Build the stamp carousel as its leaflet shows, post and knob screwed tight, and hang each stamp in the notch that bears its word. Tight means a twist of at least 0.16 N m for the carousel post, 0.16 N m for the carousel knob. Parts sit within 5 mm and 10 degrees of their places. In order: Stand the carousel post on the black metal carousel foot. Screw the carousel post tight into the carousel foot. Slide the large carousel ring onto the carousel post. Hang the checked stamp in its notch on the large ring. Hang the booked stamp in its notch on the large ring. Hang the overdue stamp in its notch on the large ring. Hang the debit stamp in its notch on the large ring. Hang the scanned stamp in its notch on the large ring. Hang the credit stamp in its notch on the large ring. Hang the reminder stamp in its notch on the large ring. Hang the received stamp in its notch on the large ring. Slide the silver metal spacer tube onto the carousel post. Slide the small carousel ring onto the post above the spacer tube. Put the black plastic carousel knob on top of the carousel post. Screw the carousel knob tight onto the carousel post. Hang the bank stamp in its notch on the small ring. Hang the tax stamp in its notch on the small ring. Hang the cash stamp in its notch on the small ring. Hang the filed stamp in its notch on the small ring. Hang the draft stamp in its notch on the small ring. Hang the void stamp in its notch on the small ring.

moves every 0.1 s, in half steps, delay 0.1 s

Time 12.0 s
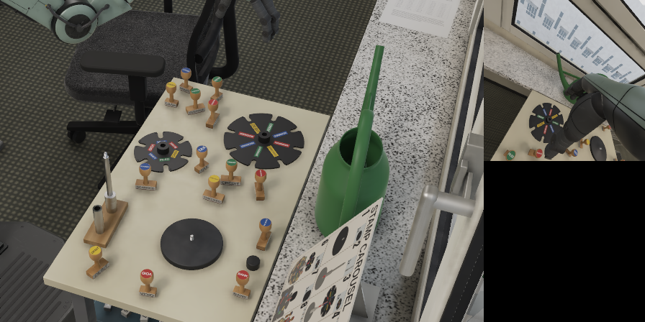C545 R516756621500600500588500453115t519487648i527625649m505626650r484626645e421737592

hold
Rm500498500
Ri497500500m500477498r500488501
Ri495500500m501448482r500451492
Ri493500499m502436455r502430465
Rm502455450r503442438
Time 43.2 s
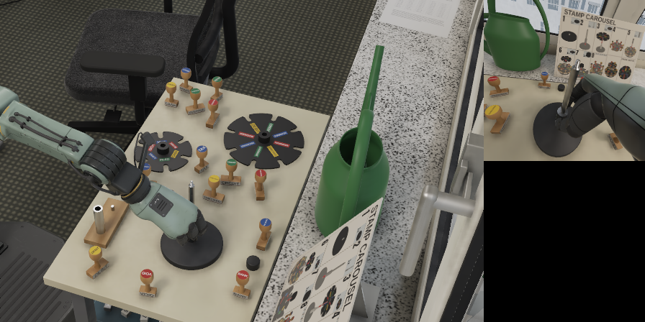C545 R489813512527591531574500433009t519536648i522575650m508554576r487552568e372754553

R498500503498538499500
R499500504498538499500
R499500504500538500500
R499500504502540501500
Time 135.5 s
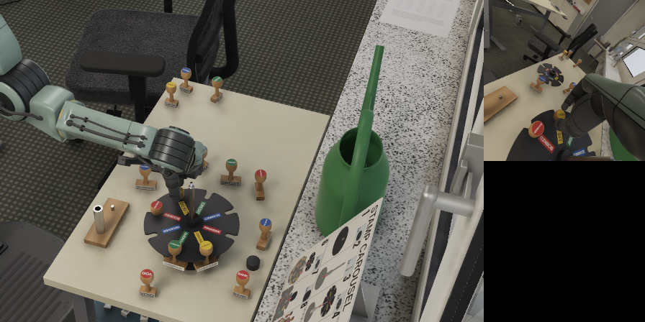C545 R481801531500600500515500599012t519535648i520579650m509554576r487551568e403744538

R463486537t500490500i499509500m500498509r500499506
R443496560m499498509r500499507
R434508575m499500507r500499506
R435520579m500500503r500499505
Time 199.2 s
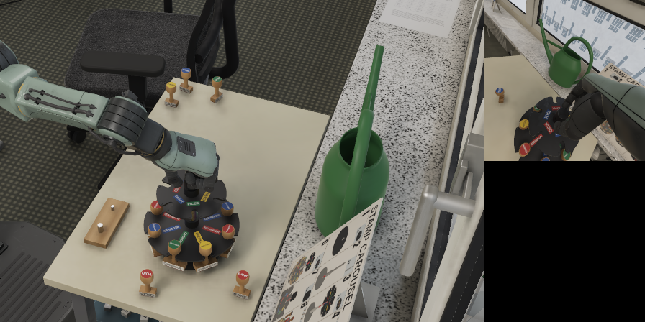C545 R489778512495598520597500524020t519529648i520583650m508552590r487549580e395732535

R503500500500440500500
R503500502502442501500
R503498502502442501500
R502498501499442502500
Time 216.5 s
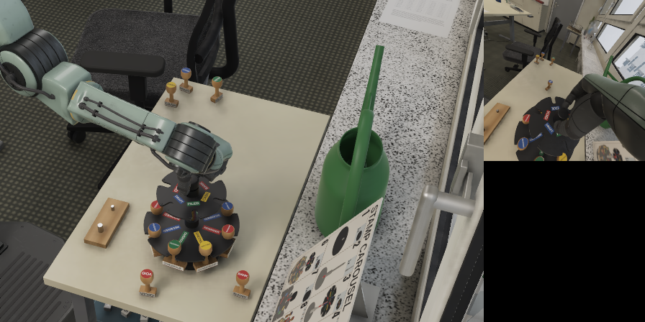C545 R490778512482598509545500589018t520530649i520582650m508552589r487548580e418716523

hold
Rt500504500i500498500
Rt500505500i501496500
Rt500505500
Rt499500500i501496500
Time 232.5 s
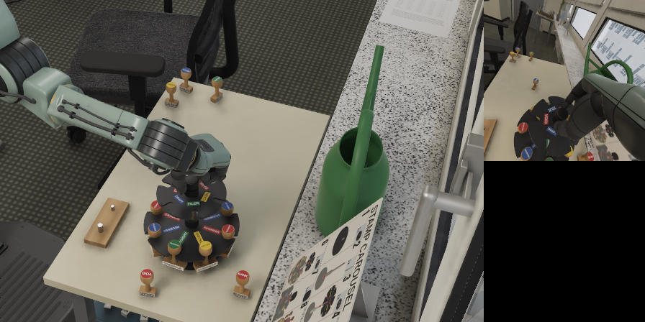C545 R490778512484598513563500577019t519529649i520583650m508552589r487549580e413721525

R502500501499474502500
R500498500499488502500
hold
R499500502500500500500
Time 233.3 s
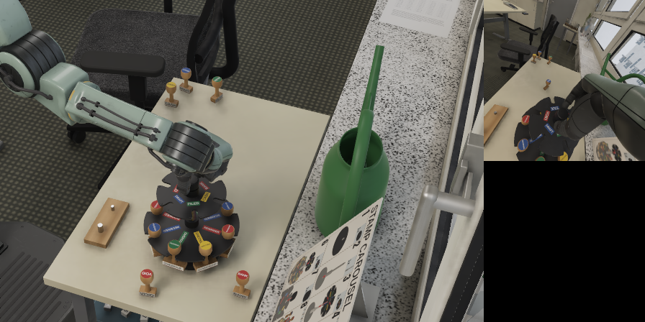C545 R490778512482598510549500587017t519531649i520582650m508552589r487549580e417717523

Rt500504500i500496500
Rt500499500i500496500
R499502502t500502500i500498500
R499502502500502500500t501506499i501495499m500500498r500500497
R498502499503510500500t501510498i501492498m500500496r500500496
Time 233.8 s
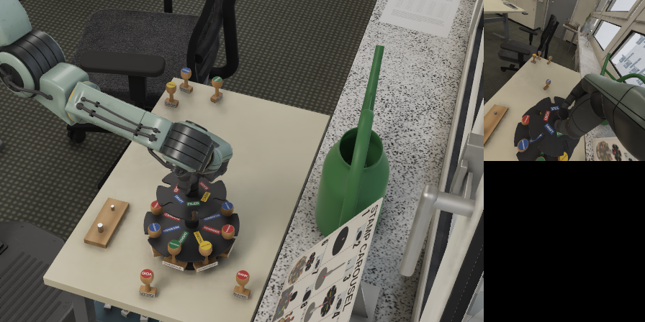C545 R490778513482598510550501587013t519533649i520579650m508552589r487549579e417718524

R498500499503520500500
R498500499500536500500t501510498i501491498m500500496r500500497
R498500499500548500500m500500496r500500497
R497500498500556500500m500500496r500500497
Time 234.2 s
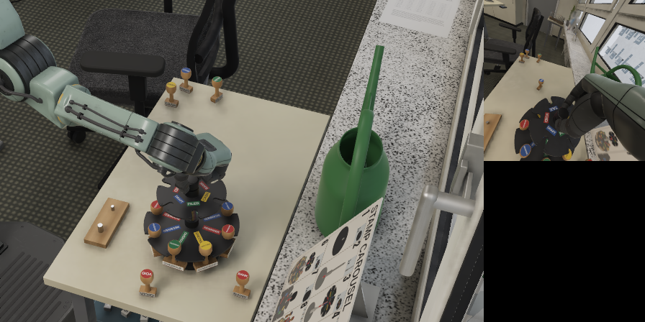C545 R490778512485598515570500571012t519535649i520578650m508553584r487549574e409723526

R496500499498558499500t502509498m500500496r500500497
R497500500498558499500m500500496r500501497
R498500499500558500500
R497500500500558500500m500500497r500501497
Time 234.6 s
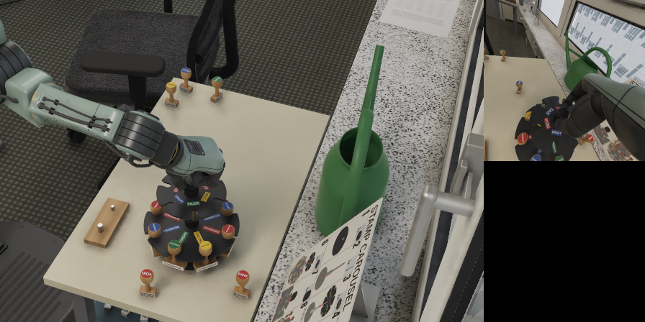C545 R489778512493598520594500533012t519535649i520578650m508553579r487550571e396731535

R497500500498558499500
R497500500498560499500m500501498r500501498
R497500500498560499500
R497500500498558499500r499501499
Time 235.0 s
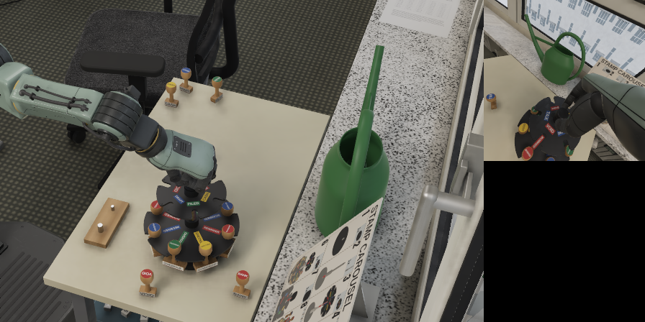C545 R489778512502598521599500487012t519535649i520578650m508554576r487551568e385736544

R499500502500556500500
R499500502500554500500
R499500502498554499500
R498500503498552499500
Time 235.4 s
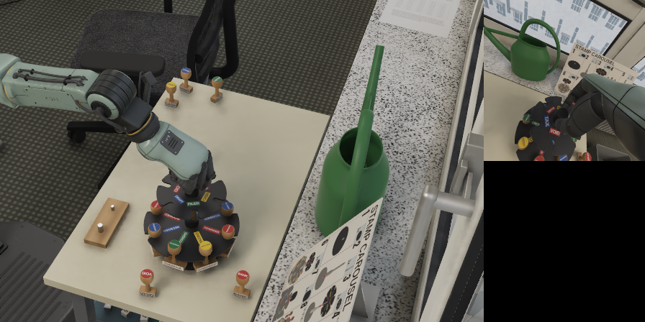C545 R489778512511598518585500447012t519535649i520578650m508554576r486551568e378738550

R499500502500552500500
R499500502500552500500
R499500502499552502500
R499500502499554502500
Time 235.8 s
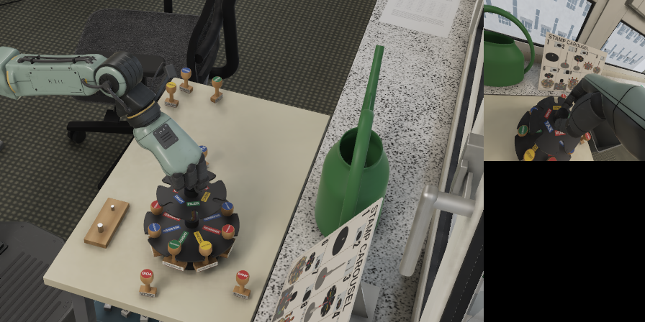C545 R489778512517598512557500418012t519535649i520578650m508554576r486551568e377738553

R500500503500556500500
R500500503500558500500
R499500502499558502500
R500500503500558503500
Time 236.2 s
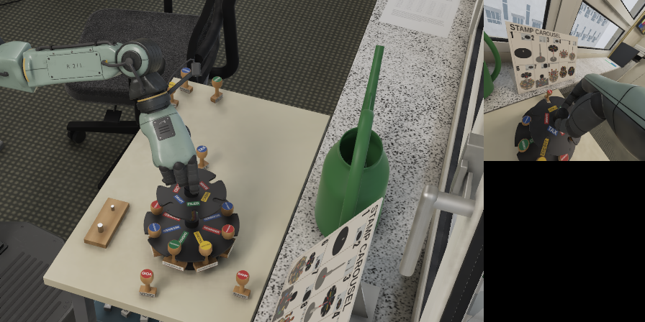C545 R489778513521598503516499401012t519534649i520578650m508554576r486551568e384737554

R500500503502558501500
R500500503502558501500
R500500503500558503500
R500500503500558503500
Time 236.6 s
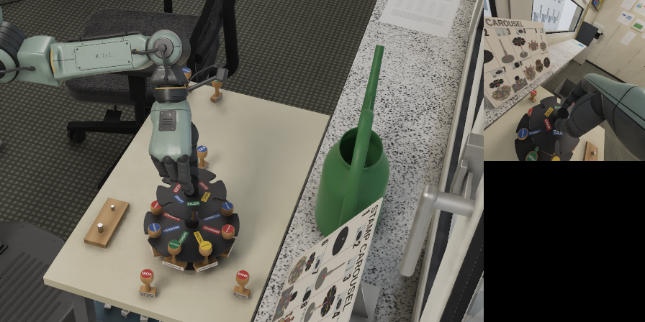C545 R489778513521598494471500404012t519534649i520578650m508554576r486551568e397734554

R502500501502554501500
R502500501502540501500
R500498500502526501500
R500498500502514501500
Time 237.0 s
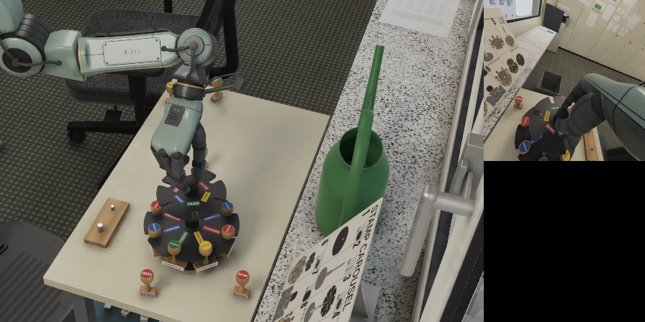C545 R489778513518598487443500418012t519534649i520578650m508554576r486551568e407730554

hold
hold
Rt502507498i501494498
R498500499502498501500t500502500i500498500
R498500499502490501500t500499500i500501500
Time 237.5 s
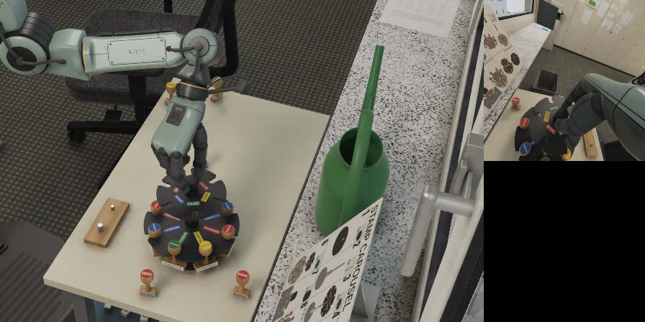C545 R489778513517598488441500419013t519534649i520578650m508554576r486551568e408729554

R498500499500480500500
R498500499500466500500t500499500i500501500
R498500499500452500500i500501500
R497500498500446500500t500497500i500503500
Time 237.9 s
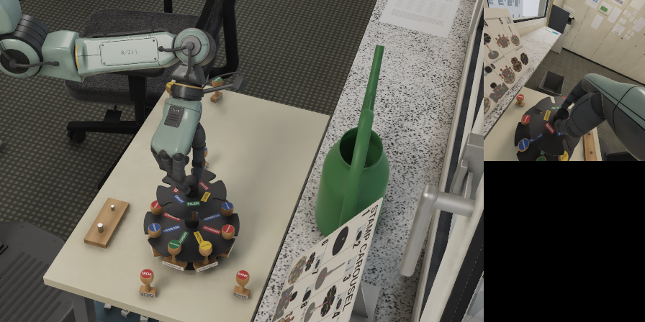C545 R489778513518598492459500409015t519532649i520580650m508554576r486551568e400733554

R497500498501442498500t500497500
R500500497500442497500m500500501r500500501
R500500497498442499500m500499506r500498505
R500500497498442499500m500500507r500499506
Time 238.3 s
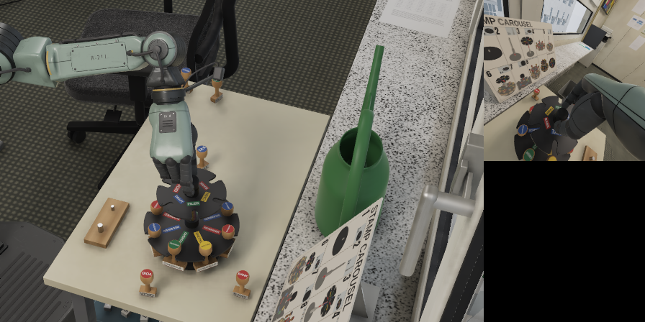C545 R489778513520598501503500400019t519530649i520583650m508554577r486551568e387737554

R500500497501442498500m500500507r501499506
R501500498501442498500m499500507r501499506
R501500498500444497500m500498505r501499505
R501500498500446497500m500499504r500499504
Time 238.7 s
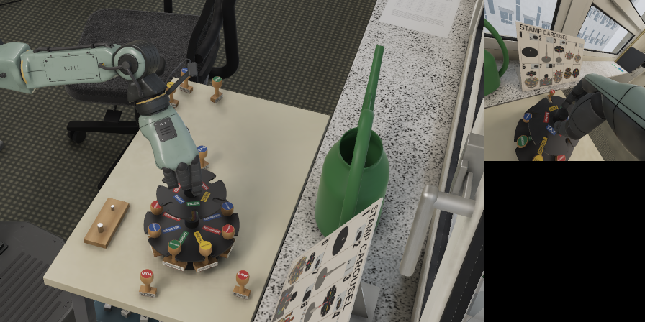C545 R489778512517598509546500411019t519529649i520583650m508553587r487549577e378738553

R501500498501448498500m500500502
R501500498501450498500
R501500498501450498500
R502500497500450500500
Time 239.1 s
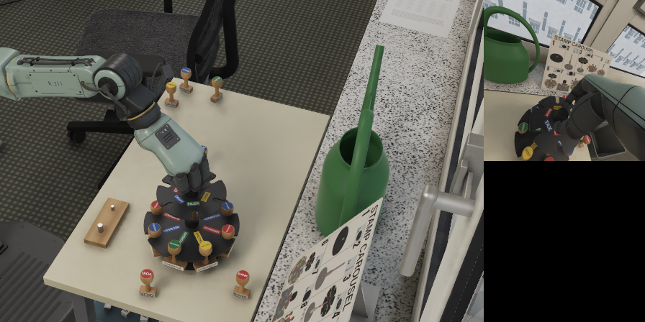C545 R489778513513598516577500437019t519529649i520583650m508552589r487548580e377738551

R502500497500448500500
R501500498503446500500
R503500500503444500500
R503500500500444500500
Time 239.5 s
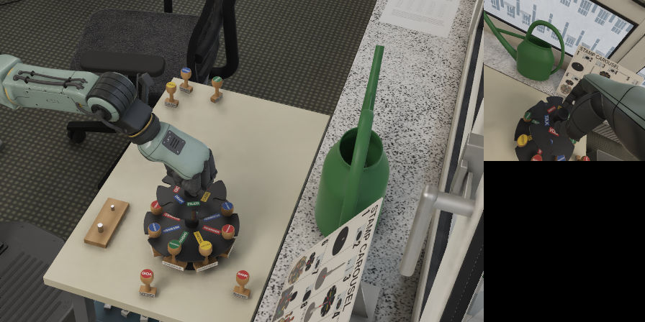C545 R489778512505598520596500473019t519529649i520583650m508552589r487548580e383737546

R503500500500442500500
R503500500502442501500
R503500500502442501500
R503500500500442500500
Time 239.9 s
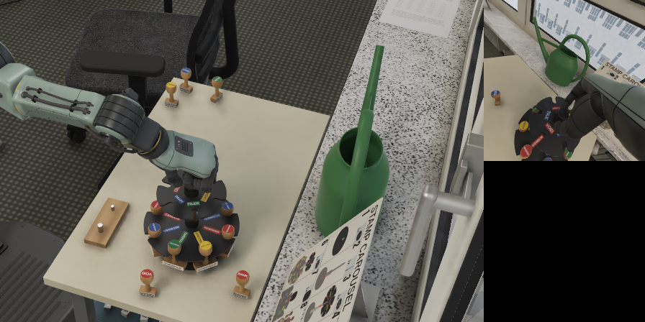C545 R489778512496598520598500517019t519529649i520583650m508552589r487548580e393733537

R503498500500442500500
R502498501502442501500
R502500501500444503500
R502500501500444503500
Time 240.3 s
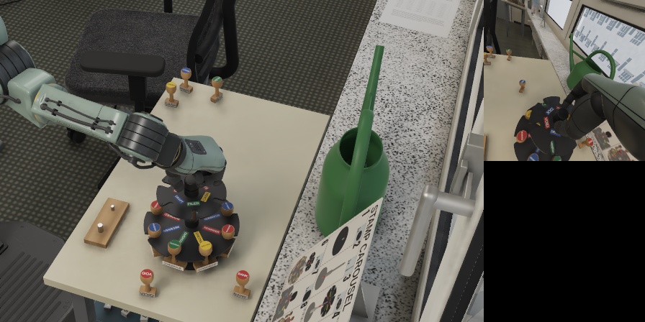C545 R489778512488598517581500559019t519529649i520583650m508552589r487548580e405726529

R502498501500448500500
R503498502500460500500
R500500503499474502500
hold
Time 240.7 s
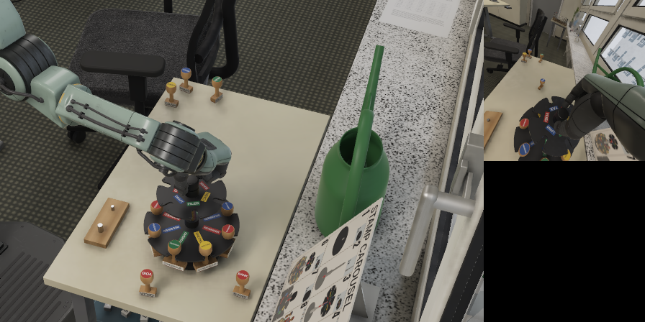C545 R490778513483598511556500583019t519529649i520583650m508552589r487548580e415719524

R500498500502498501500
hold
R501500498500500500500
Rt501503500i500497500
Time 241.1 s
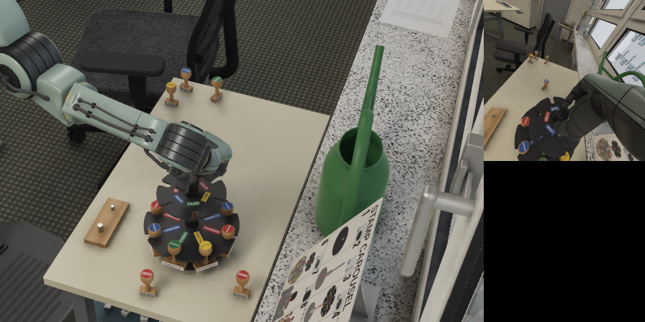C545 R489778512482598511553500585019t519529649i520583650m508552589r487548580e416719524

Rt500506500i500494500
Ri500494500
Rt500505500i500494500
Rt500503499i500496499
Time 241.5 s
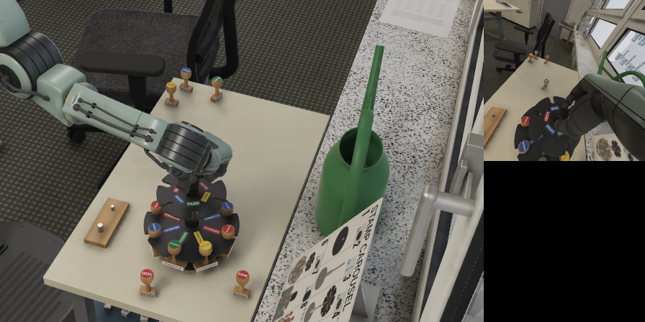C545 R490778512482598511553500585013t519533649i520579651m508552589r487548580e416719524

Rt501507498i501493498m500500497r500500497
R500502500500502500500t501509497i502491497m500500496r500500496
R498500499500510500500
R498500499500520500500t501510498i501490498m500500496r500500497
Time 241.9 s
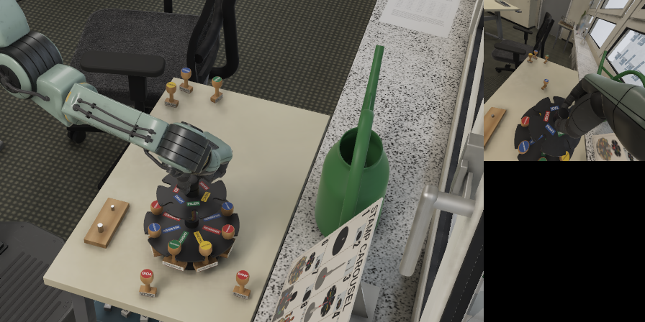C545 R490779512483598511556500583011t519534648i521578650m508552586r487548576e414719524

R498500499500536500500m500500496r500500497
R497500498498548499500m500500496r500500497
R497500498498554499500m500500496r500501497
R498500499500558500500m500500496r500501497
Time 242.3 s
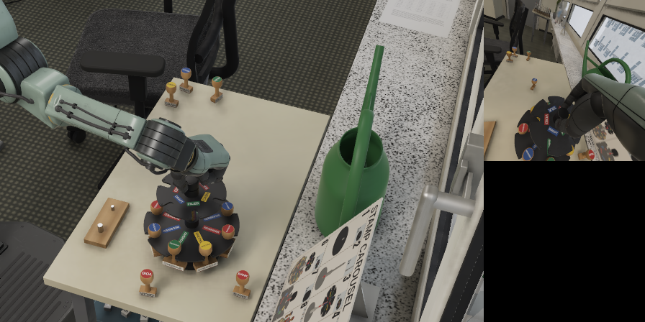C545 R489778512487598516581501559011t519535649i520578651m508552581r487549572e404727529

R497500498500558500500
R497500498501558498500m500501497r500501497
R497500500500558500500
R497500500498556499500
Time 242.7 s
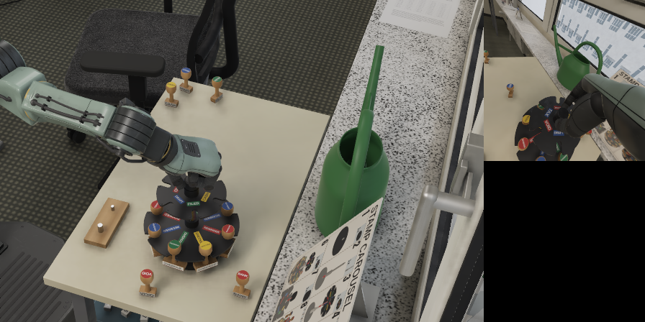C545 R489778512496598521598501518012t519535649i520578651m508553577r487550569e392733538

R497500500498556499500m500501499r500502499
R497500500500558500500
R497500500500558500500
R497500500498556499500
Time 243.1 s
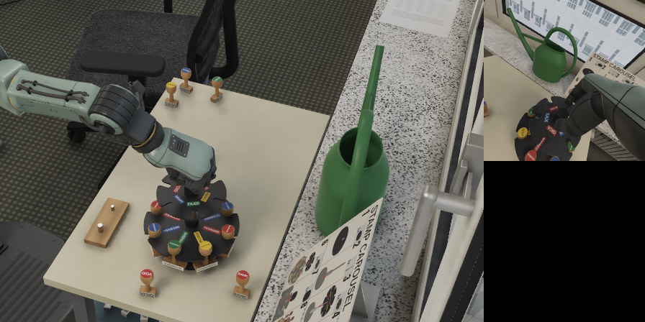C545 R489778512505598520596501473012t519534649i520578651m508554576r487552568e382737546

R497500500498554499500
R497500500500552500500
R499500502500552500500
R499500502500550500500
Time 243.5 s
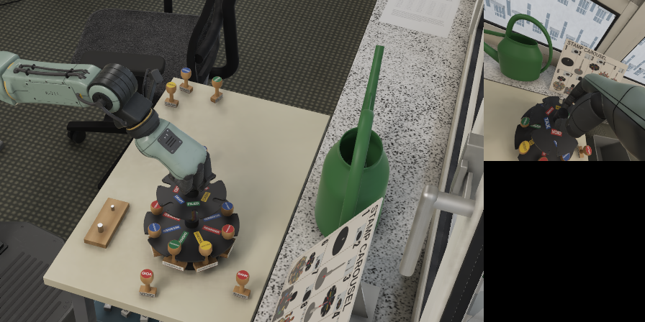C545 R489779512513598516578500437012t519534649i520577651m508554576r487552568e377738551

R499500502499550502500
R499500502499552502500
R498500503500554500500
R499500502500556500500
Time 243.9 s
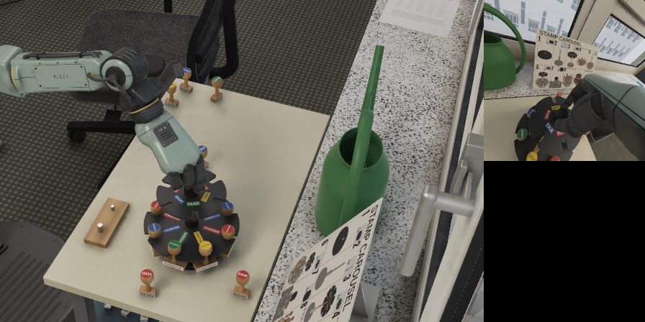C545 R489778512518598510546500411012t519534649i520577651m508554576r487552568e378738553

R499500502499556502500
R499500502499558502500
R500500503502558501500
R500500503502558501500
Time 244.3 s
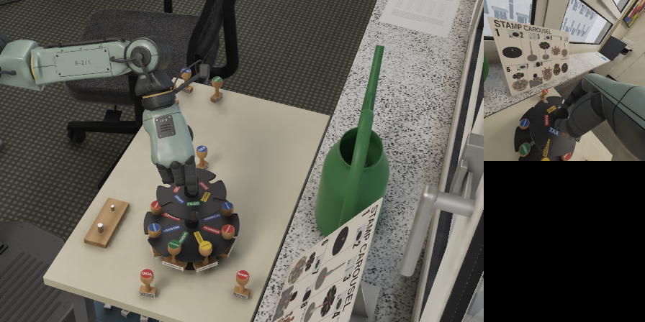C545 R489779513521598501503500400012t519534649i520577651m508554576r487552568e387737554

R500500503500558500500
R500500503499556502500
R500500503500556503500
R502500501502552501500
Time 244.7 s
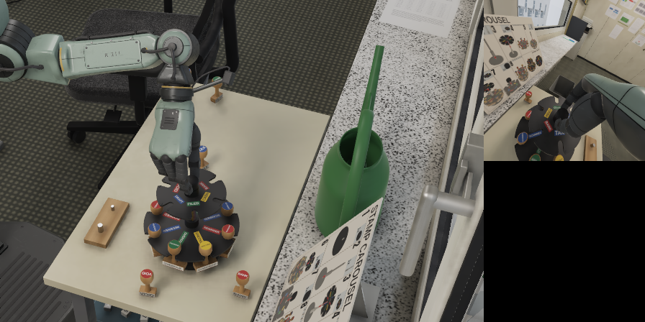C545 R489779513519598491460500408012t519534649i520577651m508554576r487552568e401732554

R502498501502540501500
R500498500502526501500
hold
hold
